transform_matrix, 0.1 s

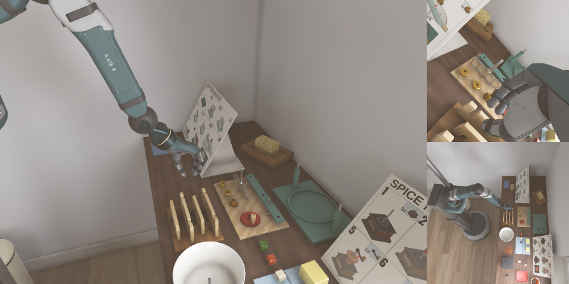R 617 76 946, 1 -4 -100, 99 17 0, 16, tips 15 31 124, 24 63 125, 7 63 125. Base. Camera 554 -626 1456, 18 85 -50, 98 -21 -2
matrix: -0.167 0.986 0.009 0.617 0.985 0.168 -0.043 0.076 -0.043 0.002 -0.999 0.946; gripper: 0.016; thumb: 0.015 0.031 0.124; index: 0.024 0.063 0.125; middle: 0.007 0.063 0.125
base: 0.000 0.000 0.000

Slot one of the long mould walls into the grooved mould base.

matrix: -0.098 0.995 0.006 0.602 0.994 0.098 -0.043 0.034 -0.044 0.002 -0.999 0.929; middle: 0.007 0.062 0.126
